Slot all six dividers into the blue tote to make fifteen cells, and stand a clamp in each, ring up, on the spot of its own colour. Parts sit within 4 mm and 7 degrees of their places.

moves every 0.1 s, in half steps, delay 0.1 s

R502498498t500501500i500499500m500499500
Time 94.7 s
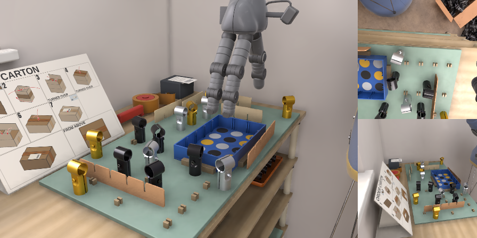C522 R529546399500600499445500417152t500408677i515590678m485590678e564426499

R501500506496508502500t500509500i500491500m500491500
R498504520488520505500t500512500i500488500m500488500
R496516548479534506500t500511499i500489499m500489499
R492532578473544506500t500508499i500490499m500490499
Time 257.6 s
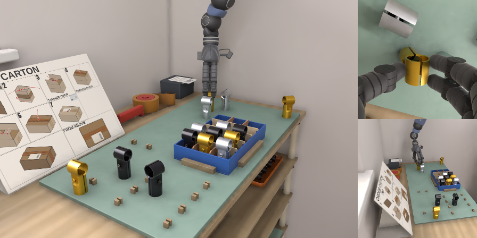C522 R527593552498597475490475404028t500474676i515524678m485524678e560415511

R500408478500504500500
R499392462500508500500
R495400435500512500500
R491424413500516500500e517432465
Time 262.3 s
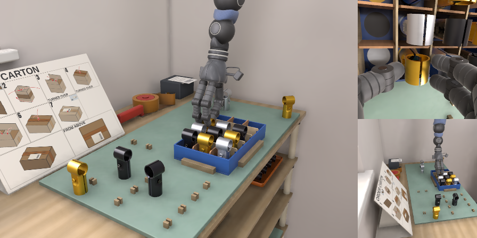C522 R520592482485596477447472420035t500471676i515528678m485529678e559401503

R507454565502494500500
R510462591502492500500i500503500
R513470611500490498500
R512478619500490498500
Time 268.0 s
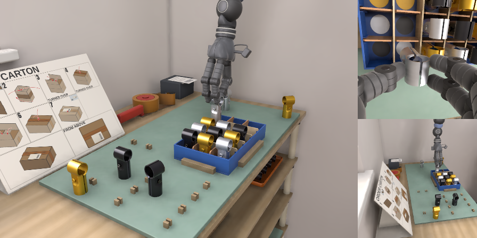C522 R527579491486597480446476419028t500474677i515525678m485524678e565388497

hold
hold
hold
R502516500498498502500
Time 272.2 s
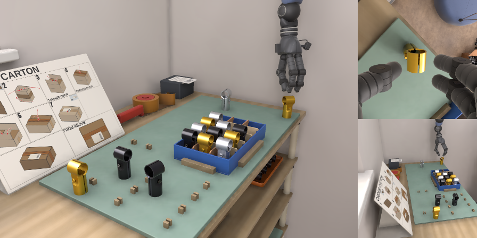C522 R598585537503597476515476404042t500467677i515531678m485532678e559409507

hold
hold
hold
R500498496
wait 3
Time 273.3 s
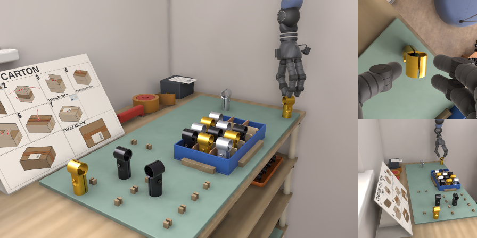C522 R598592535504597476517475405040t500468677i515530678m485530678e557415509

R503520492t500506500i500495500m500494500
R504508494t500506500i500495500m500494500
Rt500506500i500495500m500494500
R502498496t500501500i500499500m500499500
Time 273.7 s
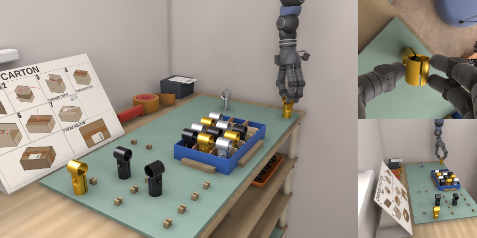C522 R598595535504597475517475405030t500473677i515526678m485525679e556418509

Rt500506498i500496499m500495498
Rt500511496i500492498m500491497
Rt500515494i500489496m500488496
R500498498t500514495
R500494498t500514495m500488496
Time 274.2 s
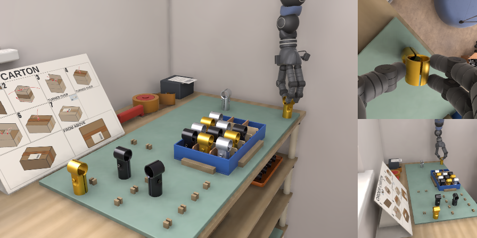C522 R598595534504597475517475405028t500475676i515525678m485525678e556418509

R499472494i500489497
R495448490502504500500
R484440475502510500500
R469448457500516500500
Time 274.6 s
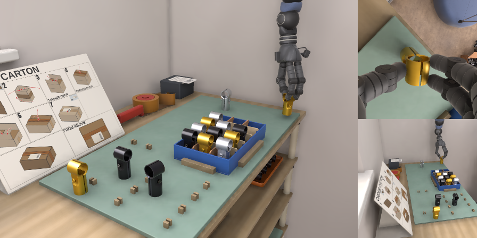C522 R597589533504597476515476404027t500475676i515525678m485525678e558409506

R447466433498524500500
R429478416500530500500
R420484405500536500500
R418484401500538500500
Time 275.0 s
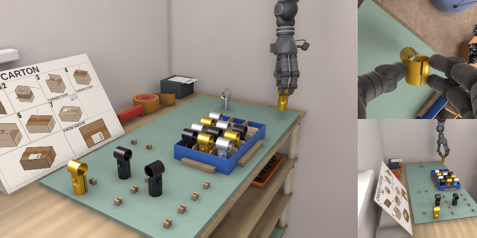C522 R585582519499597476497476403027t500475676i515525678m485525678e562396500

R418484399498538502500
R420482401500536502500
R420482401500536500500
R420484401500536500500
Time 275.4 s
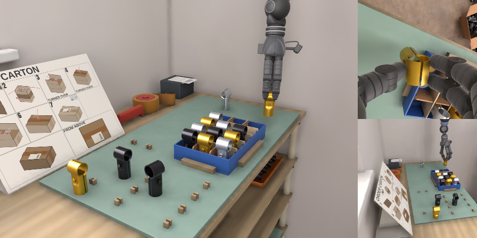C522 R568579498493597477471476407027t500475676i515525678m485525678e565387495

R423486407498536502500
R433488418498532502500
R453496440500522502500
R473506462500514502500
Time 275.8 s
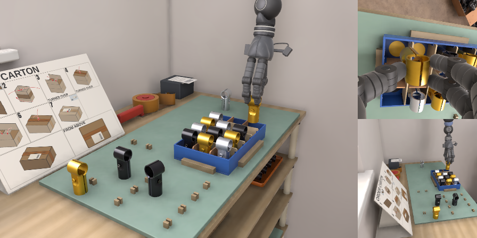C522 R552577480488597479450476417027t500475676i515525678m485525678e565383493

R489508483
R497506494
R502502500500500500500
hold
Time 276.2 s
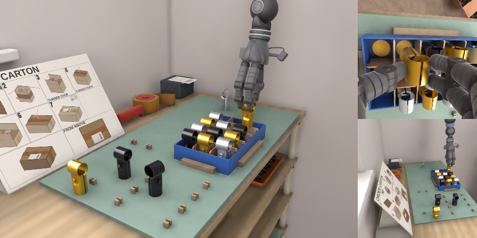C522 R549579476486597480446475419027t500475676i515525678m485525678e564385494

hold
hold
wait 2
R504496502
hold
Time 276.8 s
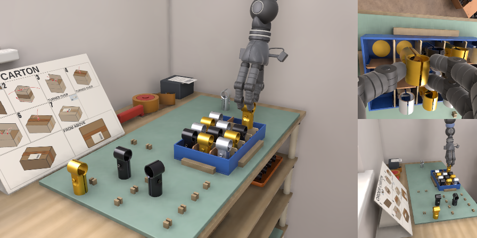C522 R549580477486597480446476419027t500475676i515525678m485525678e564385494

hold
hold
R502516502498498502500
R502536504496498504500
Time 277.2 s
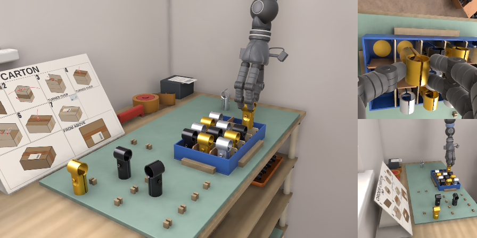C522 R549580477486597480446476419027t500475676i515525678m485525678e564387494

R502550504496498504500
R502552502
R502542500
R502528498500500500500
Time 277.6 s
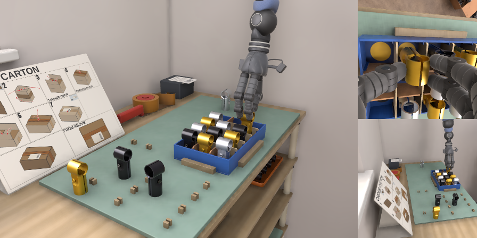C522 R549591478485596477448473419027t500475676i515525678m485525678e559398500

R504514498
R504506498t500510497i500491497m500491497
Rt500503499i500497499m500497499
Rt500499500i500501500m500501500
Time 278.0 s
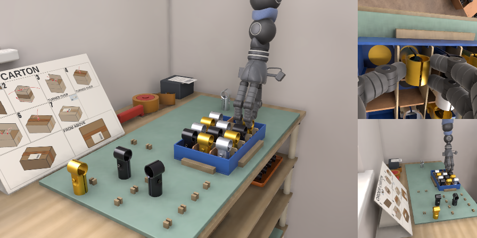C522 R549594478485596477448473419028t500475676i515525678m485525678e558401500

Rt500498500i500502500m500502500
Rt500497500i500503500m500503500
hold
R502498500
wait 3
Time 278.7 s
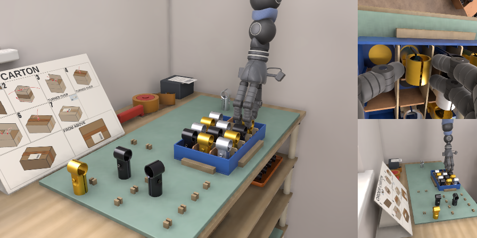C522 R549594478485596477448473419035t500471677i515529678m485528678e558401500

R494472496
R483448491t500496500i500503500m500503500
R460436477
R437442463e508456471
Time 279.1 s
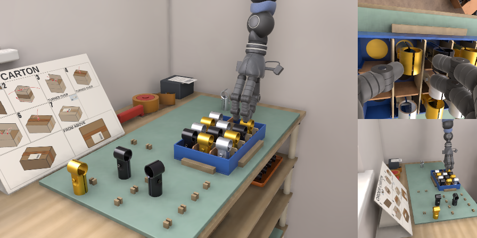C522 R545586476485596477448473419040t500468677i515531678m485530678e561392497

R410456452
R394472447500502498500
R386486444
R388494443502502500500
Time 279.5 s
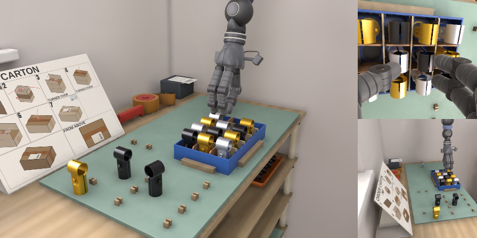C522 R524579465486596478447474420042t500467677i515532678m485531679e560388492

R390500443e465534491
R390502443e459542491
R390504443500502500500e458550495
R390506443e456556496
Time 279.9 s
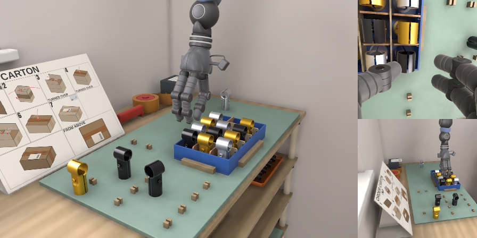C522 R500580453486597479446475420042t500467677i515532678m485531679e553395490

R392510443502502502500
R392508445502502502500
R394508447
R402508450e456572494
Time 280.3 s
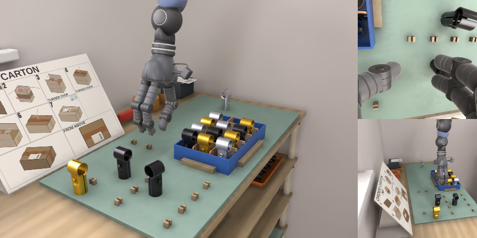C522 R477583441487597479445475420042t500467677i515532678m485531679e544407490

R425508460502502502500e463562491
R452506474
R477502486
R491498493
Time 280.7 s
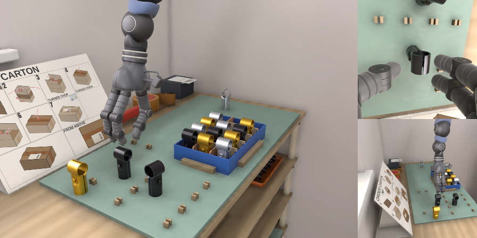C522 R464585435486597480444476421042t500467677i515532678m485531679e539415488

hold
R502498500500500500500
hold
hold
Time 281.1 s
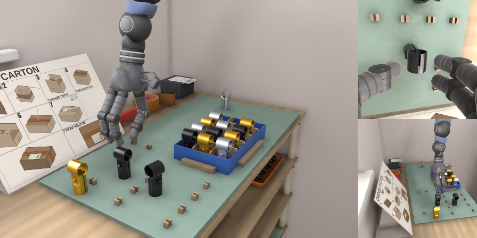C522 R464585435486597480444476421042t500467677i515532678m485531679e539416488

R500518496t500501500i500499500m500498500
R497536494498500500500t500504499i500497499m500496499
R497542492t500501500i500499500m500499500
R499532494500498500500t500504500i500496500m500495500
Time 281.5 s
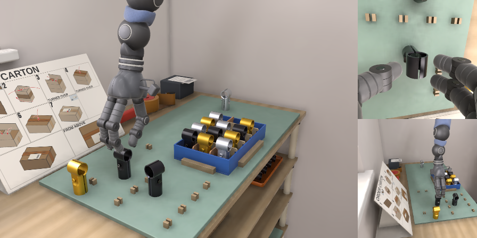C522 R463592434487597480444476421038t500469676i515530678m485529678e537423489

R500520496t500504500i500496500m500495500
R502506498t500505500i500495500m500494500
R504500498t500505500i500495500m500494500
Rt500499500i500495500m500499500
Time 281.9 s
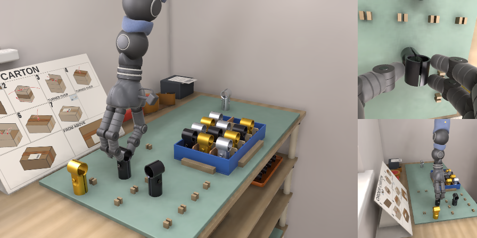C522 R462595433487597480445476420030t500473677i515526678m485525679e536426490

Rt500503499i500498499m500497499
Rt500508497i500495498m500493497
Rt500514495i500492497m500490496
Rt500514495i500491497m500490496
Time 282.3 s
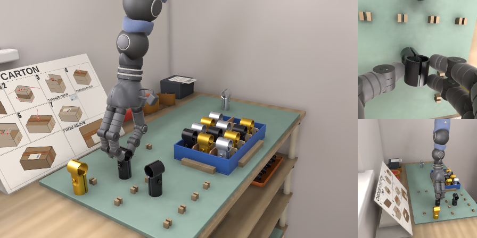C522 R462595433487597480445476420028t500473676i515525678m485523678e536427490

R504492500m500490497
R506468500t500513496e500484494
R510440503e509456491
R519412512e523426490
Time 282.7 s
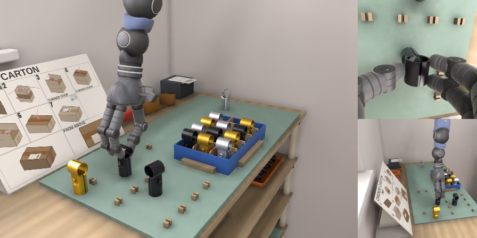C522 R463590433487597480445476420028t500474676i515525678m485524678e537421489

R536398521e537412493
R555398537e550404500
R574414548e558412507
R587438559e557426509
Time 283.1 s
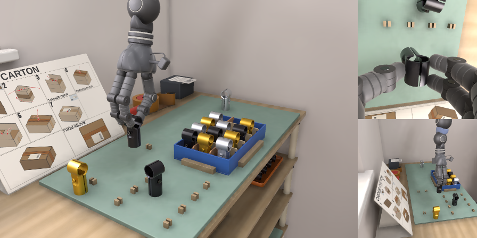C522 R473570440486597480445476420028t500474676i515525678m485524678e548399488

R597458564e555438511
R601474569e551450514
R603486569e547462516
R605496569e541472515
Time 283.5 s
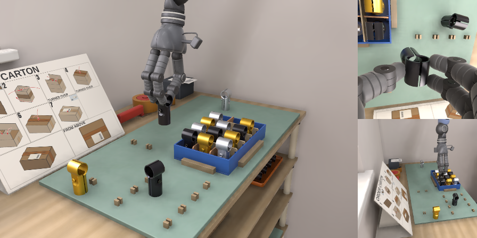C522 R494565454486597480445476420028t500474676i515525678m485524678e561385491

R605502569500498500500e537478517
R605506569e533484517
R607510567
R605514567
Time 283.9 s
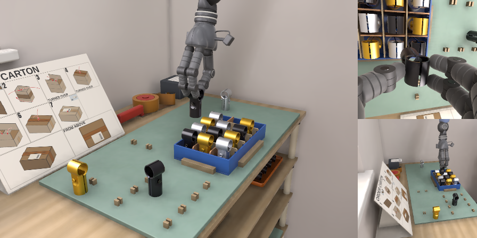C522 R515566469486597480446475420028t500474676i515525678m485524678e570380494

R603520567
R595532562
R584540553
R555542537e478538518
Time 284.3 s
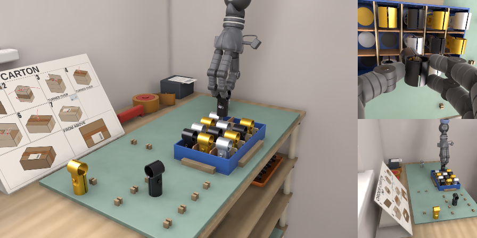C522 R535573482486597479446475420028t500474676i515525678m485524678e574382499

R531536519e473538512
R511524507502498498500e479528508
R506510500e487520507
R502500498e492512503
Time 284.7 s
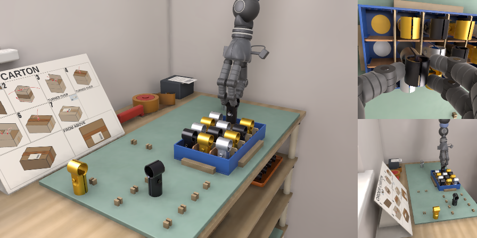C522 R538579484487597480446476419028t500474676i515525678m485524678e571386501

Re494510501
hold
hold
hold
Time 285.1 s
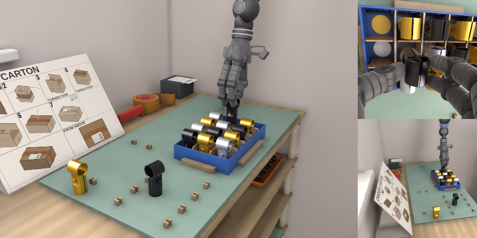C522 R538579484487597480446476419028t500474676i515525678m485524678e571387501

hold
R500516498500498500500
R500534498500496500500
R500550498500496500500
R500554498
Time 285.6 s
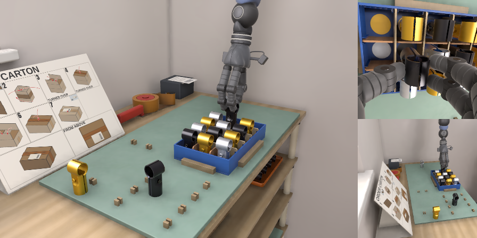C522 R538586484488597480448476418028t500474676i515525678m485524678e567393503

R500544498500498502500
R502528498
R504512500
R504506500502500500500t500509497i500493498m500492498
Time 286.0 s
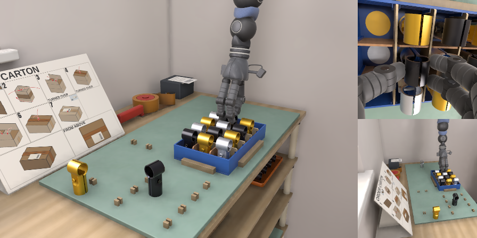C522 R538594484487597479449475418028t500474676i515525678m485524678e563400505

Rt500503499i500498499m500497499
Rt500499500i500501500m500501500
Rt500498500i500502500m500502500
hold
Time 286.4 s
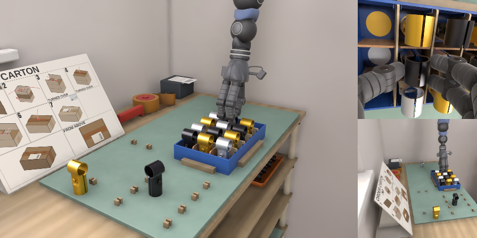C522 R538594484487597480449476418032t500471676i515526678m485526678e563401505

hold
hold
R505478510500506500500
R506460525500516500500t500497500i500504500m500504500
R510454549500532500500t500498500
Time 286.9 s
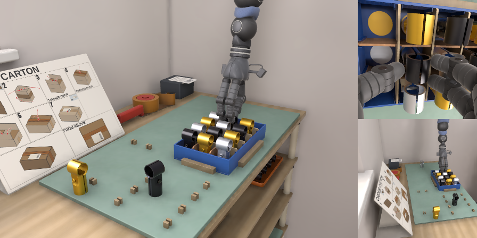C522 R538590487486597481444476420034t500471676i515527678m485527678e565397504

R514460571500548500500t500498500m500505500
R516472592500558500500t500498500i500502500
R516482600500564502500
R515490604500566502500
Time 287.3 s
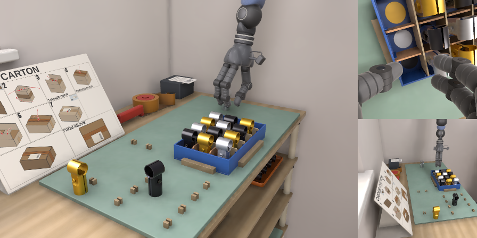C522 R541585505480597487418476448041t500468676i515531678m485531678e573391507

R516492602500566500500
R518496600502564500500
R516496600502564500500
R516498598502566500500
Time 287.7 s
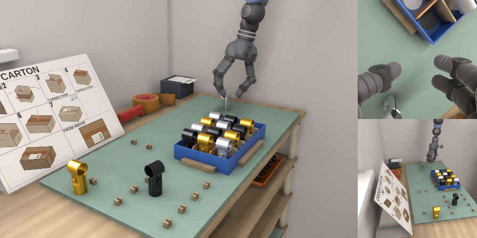C522 R544584526476597497403476492042t500467676i515531678m485531678e579392512

R514498599502566500500
R514500595502562500500
R513502587502558500500
R509502565502544500500
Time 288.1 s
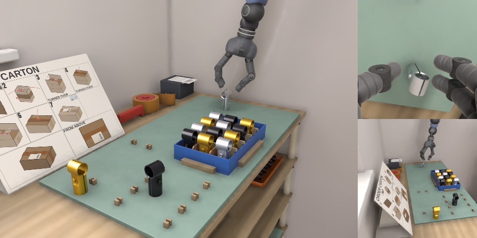C522 R546585547477597508410476535042t500467676i515531678m485531678e584394516

R506502543502530500500
R504500522502516500500
R503500510502508500500
hold
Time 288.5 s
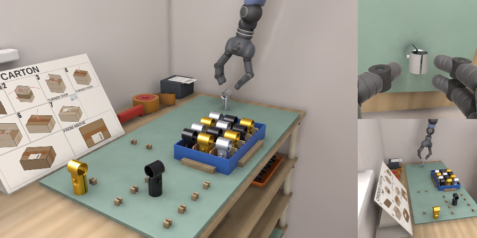C522 R547586554479597512416476548042t500467676i515531678m485531678e585395518

R500498498
hold
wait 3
R500498494
hold
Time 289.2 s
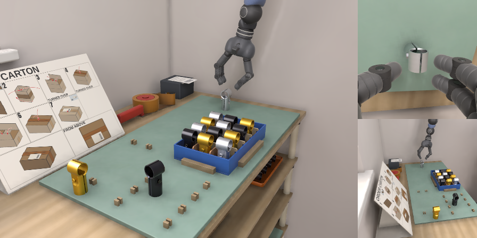C522 R547586554479597512416476548042t500467676i515531678m485531678e584395518

R500496496
hold
hold
hold
R494518500t500501500i500499500m500499500
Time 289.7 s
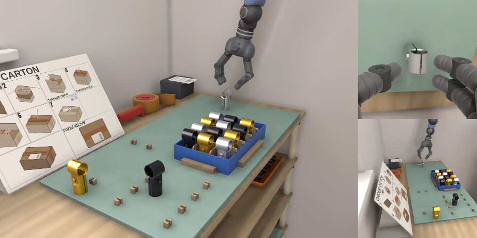C522 R547586554479597512416476548042t500467676i515531678m485531678e584395518

R490536503t500505499i500496499m500496499
R490542503t500501500i500499500m500498500e467550511
R492530503t500505499i500496499m500495499
R496518500t500503501i500497501m500496501
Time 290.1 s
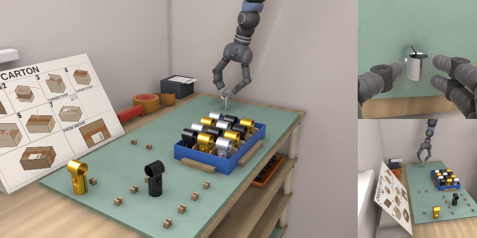C522 R545593555479597512416476548037t500470676i515529677m485529678e580403519

R500506498
Rt500503501i500497501m500496501
Rt500504500i500495500m500499500
Rt500499500i500494500
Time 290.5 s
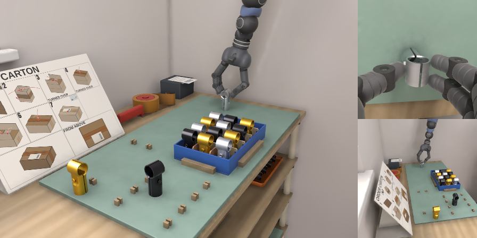C522 R545595555479597512416476548030t500473677i515526678m485526679e579404520

Rt500504499i500497499m500495499
Rt500509497i500494498m500491497
Rt500515495i500491496m500488496
R500494496
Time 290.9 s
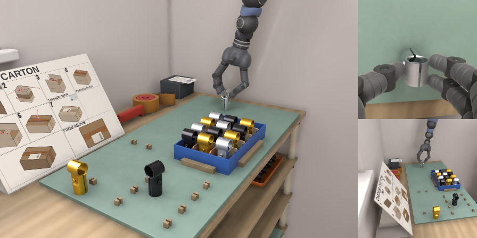C522 R545595555479597512416476548028t500474677i515524678m485524678e579404520

R500470496t500515495i500490497
R500440494500496500500t500514495
R504416480500486500500m500489497
R503412460500474500500
